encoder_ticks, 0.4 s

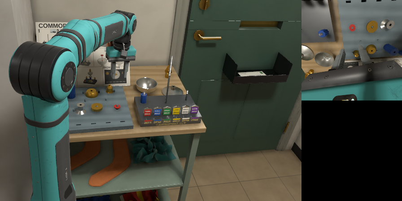R joints 12 -2 104 2 79 -38, 618 -107 936, -3 4 -100, -44 90 5, 39. Camera -502 -244 1590, 82 0 -57, 5 -100 8
2182,2028,3233,2074,2952,1611,39

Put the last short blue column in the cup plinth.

2042,2031,3224,2130,2970,1775,43
